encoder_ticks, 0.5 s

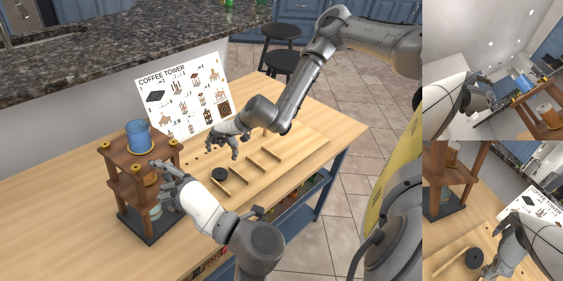R joints 66 57 -109 118 11 -56 108, 568 -187 136, -1 0 -100, 99 10 -1, 50, tips 11 5 134, 16 97 135, 7 47 80, -11 43 71. L joints 10 43 -61 130 -68 -75 88, 495 170 329, 86 6 -50, -50 -3 -87, 0, tips 27 -85 102, 31 -118 131, 5 -44 70, -11 -40 63. Torso joints 861. Base. Camera 186 463 836, 42 -64 -65, -83 -56 2
2801,2700,804,3388,2176,1411,3278,50,11,5,134,16,97,135,7,47,80,-11,43,71,2161,2537,1353,3528,1273,1192,3044,0,27,-85,102,31,-118,131,5,-44,70,-11,-40,63,861,0,0,2048

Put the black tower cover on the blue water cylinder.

2714,2640,811,3270,2097,1454,3306,51,11,5,134,16,97,135,7,47,80,-11,43,71,2160,2537,1353,3527,1271,1193,3045,0,28,-85,102,30,-118,132,6,-43,69,-11,-40,64,861,0,0,2048
